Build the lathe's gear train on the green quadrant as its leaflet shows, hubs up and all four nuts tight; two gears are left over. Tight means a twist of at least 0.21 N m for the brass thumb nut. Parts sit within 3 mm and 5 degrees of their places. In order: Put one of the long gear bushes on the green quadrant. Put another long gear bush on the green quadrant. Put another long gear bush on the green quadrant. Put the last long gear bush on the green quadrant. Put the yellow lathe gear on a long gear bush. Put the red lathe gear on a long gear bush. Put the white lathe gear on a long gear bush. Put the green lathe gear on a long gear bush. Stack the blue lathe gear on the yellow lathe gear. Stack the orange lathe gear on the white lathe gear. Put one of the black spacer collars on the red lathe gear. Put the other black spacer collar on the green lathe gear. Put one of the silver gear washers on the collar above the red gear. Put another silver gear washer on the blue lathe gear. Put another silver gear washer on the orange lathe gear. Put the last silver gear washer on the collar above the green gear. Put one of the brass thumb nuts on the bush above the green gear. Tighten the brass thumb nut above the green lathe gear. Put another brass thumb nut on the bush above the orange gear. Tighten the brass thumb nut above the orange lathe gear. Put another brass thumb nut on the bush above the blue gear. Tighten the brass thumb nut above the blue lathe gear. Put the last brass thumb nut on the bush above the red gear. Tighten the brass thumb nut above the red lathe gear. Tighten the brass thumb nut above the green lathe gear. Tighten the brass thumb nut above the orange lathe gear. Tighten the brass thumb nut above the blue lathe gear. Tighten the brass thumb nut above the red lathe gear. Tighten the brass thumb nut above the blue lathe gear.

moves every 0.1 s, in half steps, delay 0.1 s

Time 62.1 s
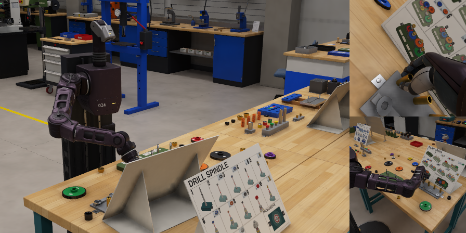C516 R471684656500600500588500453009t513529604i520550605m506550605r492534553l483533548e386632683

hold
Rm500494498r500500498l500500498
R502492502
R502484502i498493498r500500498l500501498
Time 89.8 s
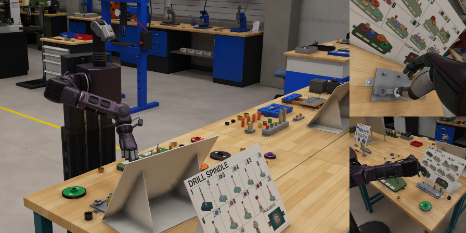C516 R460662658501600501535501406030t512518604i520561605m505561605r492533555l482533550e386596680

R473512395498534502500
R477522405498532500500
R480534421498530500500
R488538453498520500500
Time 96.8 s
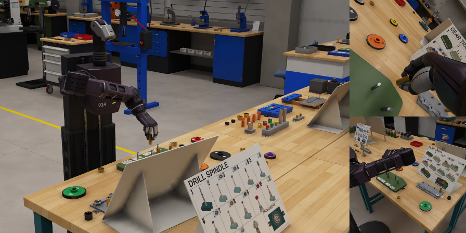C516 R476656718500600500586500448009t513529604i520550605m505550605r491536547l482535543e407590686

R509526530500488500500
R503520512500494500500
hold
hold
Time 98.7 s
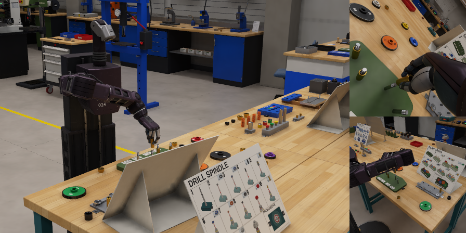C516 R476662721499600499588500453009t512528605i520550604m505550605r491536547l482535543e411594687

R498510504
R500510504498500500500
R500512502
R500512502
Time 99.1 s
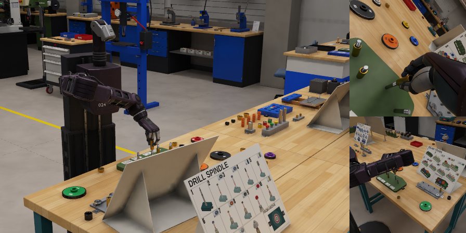C516 R476664722499600497588500453009t512528605i520550604m505550605r491536547l482535543e412596687

R500512502
R500510502
R500510502
R502510504
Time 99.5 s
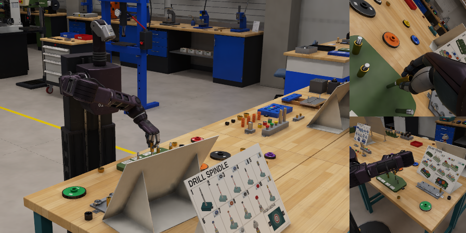C516 R476667721499600497588500453009t512528605i520550604m505550605r491536547l482535543e413598687

R502512504
R500512502
R500512502t501512495i499496499m500492496
R500510502
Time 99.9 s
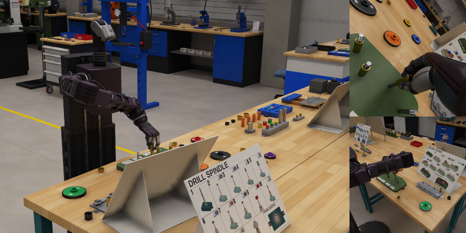C516 R476669722499600497588500453009t512528605i520550604m505550605r491536547l482535543e413600687

R500510502
R500510502
R500512502
R502512504
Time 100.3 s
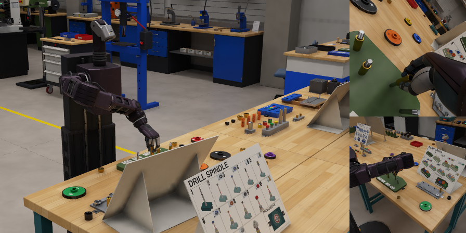C516 R476672722499600497588500453009t513528604i520550605m506550605r491536547l482535543e413601687

R502512504
R500510502
R500510502
R500512502
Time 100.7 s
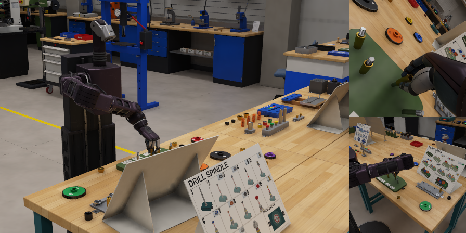C516 R476674722499600497588500453009t513528604i520550605m506550605r491536547l482535543e414603687

R500512504
R500510502
R500510502
R500512502
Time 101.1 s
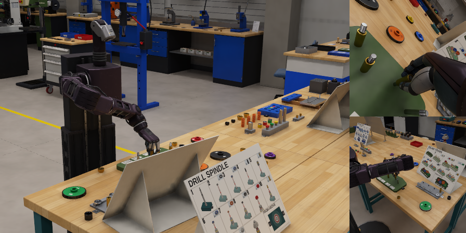C516 R476677722499600497588500453009t513528604i520550605m506550605r491536547l482535543e414605687

R500512504
R502510502
R500510502
R500512502
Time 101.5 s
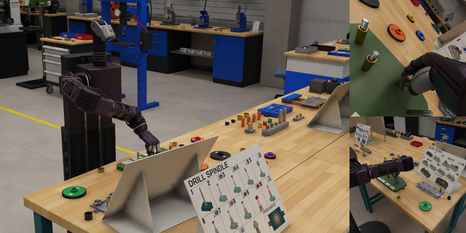C516 R476679722499600497588500453009t513528604i520550605m506550605r491536547l482535543e414607687

R500512502
R500508502
hold
hold
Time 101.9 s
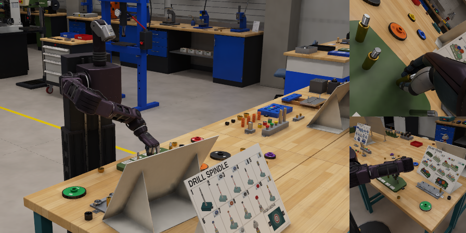C516 R476681722499600497588500453009t513528604i520550605m506550605r491536547l482535543e415609687

Rt500506498i499498499m499496498
Rt500499500i500499500m500499500
Rt500498500i500502500m500502500
Rt500496500i500504500m501504500
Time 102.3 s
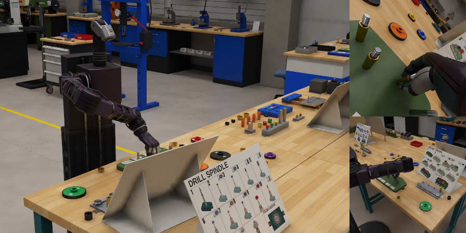C516 R476681722499600497588500453012t513526604i520551605m506551605r491536547l482535543e415609687

Rt500494500i500508500m500508500r500500501l500500501
Rm500508500r500497503l500498504
R502500504i500504500m499504500r500499504l500499503
Rr500498504l501498504
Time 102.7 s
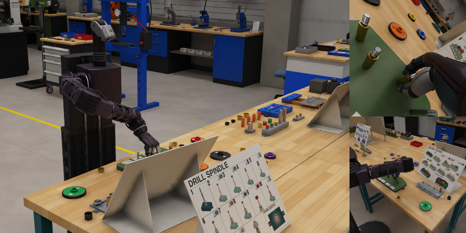C516 R476681722499600497588500453024t513521604i520558605m506558605r491535549l481534545e415609687

Rr500500505l501499503
Rl501499503
hold
Rr500500502l500500501
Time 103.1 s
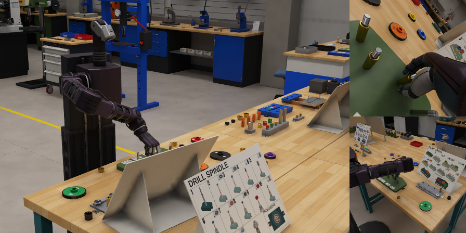C516 R476681722499600497588500453025t513521604i520558605m505558605r491534554l482533549e415609687

Rl500500501
R500498502
R500482502
R500462502
R500438502
R500420498500502500500t500497500i500503500m500502500
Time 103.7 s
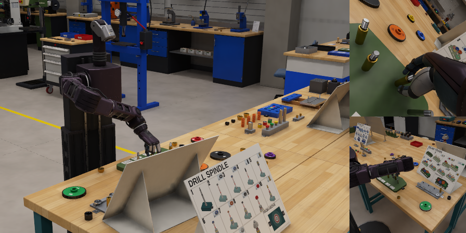C516 R476678722499600497588500453025t513521604i520558605m505558605r491534556l482533550e414607687

R493414478500510500500e476412501
R484422453500520500500t500498500m500502500e466410502
R476448425500526500500e446440491
R471476404500530500500e435478481
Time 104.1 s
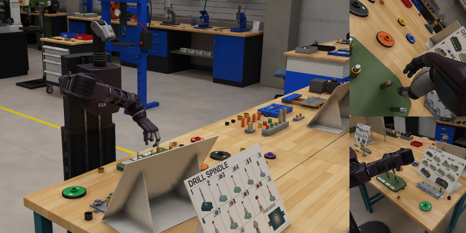C516 R475662717499600497585499447030t513518604i520561605m505560605r491534556l482533550e410591687

R467496396500530500500e433500479
R465504394500530500500e437506483
R467506396500530500500e443512485
R467506396500530500500e443520485
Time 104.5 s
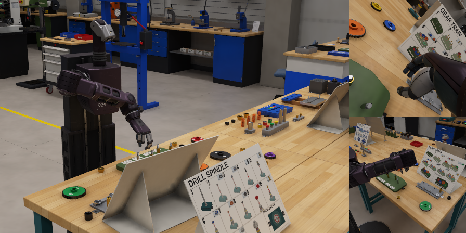C516 R468659696499600498572500431030t513518604i520561605m505560605r491534556l482533550e396589683

R467504396500530500500
R467504396498530500500
R467504396498530500500
R467506398500530500500
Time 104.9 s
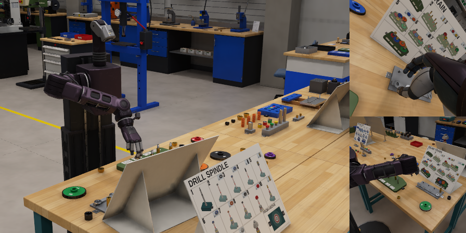C516 R461660674499600499556500417030t513518604i520561605m505560605r491534556l482533550e386592681

R467506396500528498500
R467504396498528498500
R465504396498530500500
R467504396498530500500
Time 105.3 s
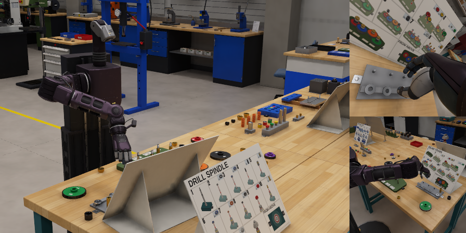C516 R454661653499600500538500407030t513518604i520561605m505560605r491534556l482533550e381595680

R467506398498530500500
R469510400498530500500
R472524413500526500500
R477534429498524498500
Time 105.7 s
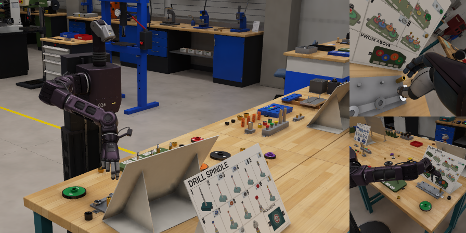C516 R446663631499600500517500401030t513518604i520561605m505560605r491534556l482533550e382599680

R488538457498516498500
R497534484498510500500
R502520500
R502508504
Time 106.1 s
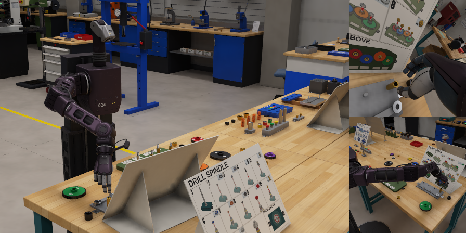C516 R443671620500600500504500400030t513518604i520561605m505560605r491534556l482533550e388606680

hold
hold
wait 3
R502496504
hold
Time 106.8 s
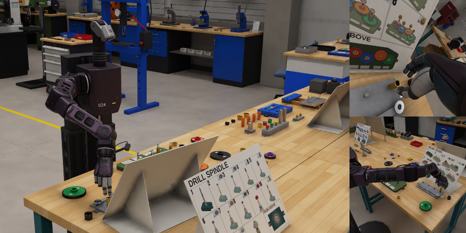C516 R443672621500600500504500400030t513518604i520561605m505560605r491534556l482533550e388606680

hold
hold
R500514502t500503500m500499500
R500530502t500508499i500498500m500497499r500500499l500500499
R500538502t500502500i500500501m500499500r500499500l501500500e512516501
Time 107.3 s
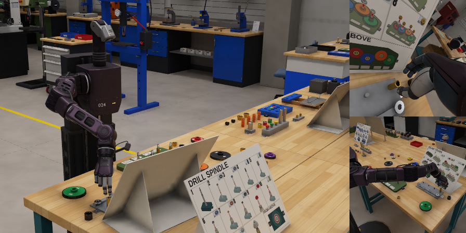C516 R443672621500600500504500400030t513519604i520561605m505560605r491534556l482533550e388606680

R502534502t500505499i500497500m500497499r500500499l500500499
R500530502t500497500i500498500m500500501r500500501l500500501
R500530504
R500522504
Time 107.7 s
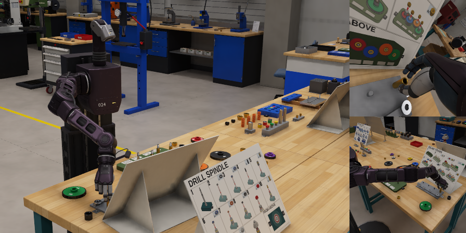C516 R444680620500600500504500400022t513523604i520559605m505558605r492534555l482533550e390610680

R500514504
R500506502l500500499
hold
hold
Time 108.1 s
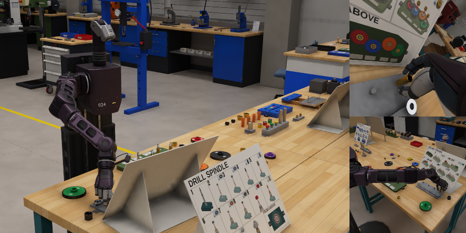C516 R443684621500600500504500400026t513520604i520558605m505559606r492534556l482533551e391612680

Rt500504500i500496500m500494499
hold
Ri500496500m500495500
Rt500503500i500495500m500496500
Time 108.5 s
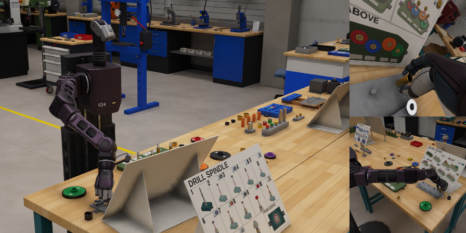C516 R443684620500600500504500400018t513523604i520555605m505554605r492534556l482533550e391612680

Rm500496500
Rt500503500i500495500m500495500
Rt500503500i500495500m500495500
Rt500499500i500495500m500501500
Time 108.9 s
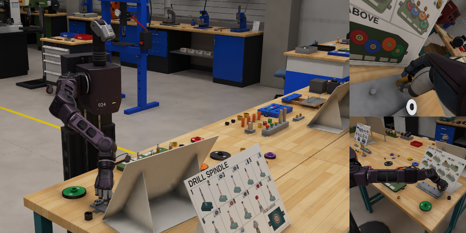C516 R443684620500600500504500400012t513525604i520550605m505549605r492534556l482533550e391612680

Rt500501500i500499500m500499500
Rt500506499i499498499m500497499r500500499
Rt501510497i499497498m500495498r500500497l501500498
Rt501508498i499498499m500497498
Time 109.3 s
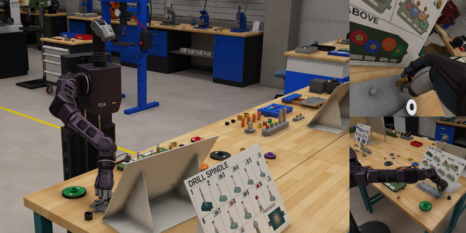C516 R443684620500600500504500400010t513525604i520548605m505548606r492534555l482533550e391612680

Rt501508498i499497499m500496498
Rr500500498l501500498
Rt500507498r500500498
Ri499496498r500500498l501500498
Rt500508498r500500498l500500498
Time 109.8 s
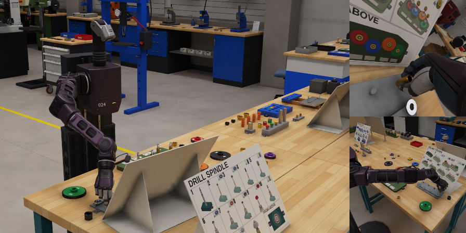C516 R443684620500600500504500400010t513526604i520549605m506548605r492534552l483533547e391612680

Rr500500498
R500494504
R500484504r500500498l500501499
R500476502r500501498l500501499
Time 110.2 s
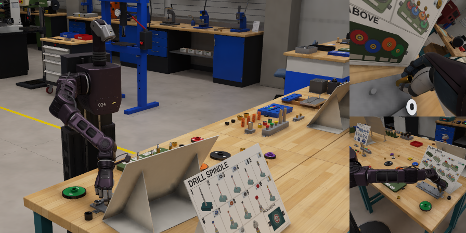C516 R443684621500600500504500400010t513526604i520549605m506548605r492533550l482533545e391612680

R502474502t500509497l500501499
R502472504500498500500l500501499
R502468504500496500500m499495498r500501499
R502456510500488500500i499495499l500501499
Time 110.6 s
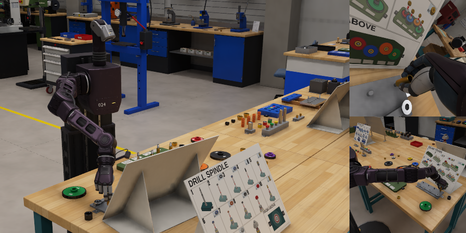C516 R443679621500600500505500400009t513527604i520549605m506548605r492534548l482534544e390609680

R503440522500480500500
R508432546500472500500r500501499
R514436575500466500500t501510497
R519450597502462500500
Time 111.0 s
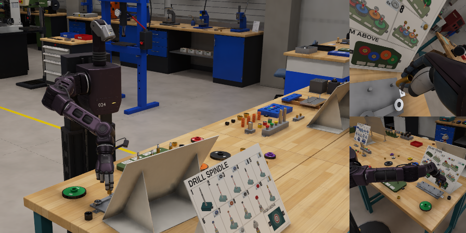C516 R444668625500600500517500401009t513527604i520549605m505548605r492535547l482535543e383602679

R521468607502460500500
R523482613502460500500t500510497
R522486615500460500500
R522486617502460500500e484480505
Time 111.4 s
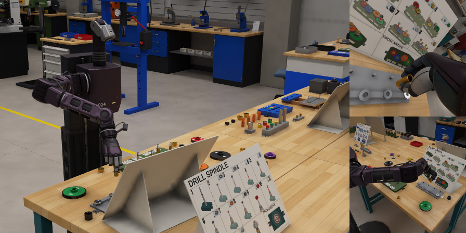C516 R448661645500600500543500410009t513527604i520549605m505548605r492536547l482535543e374596680

R522486617502460500500
R522488615502460502500
R522488615502460502500
R522488615502460500500
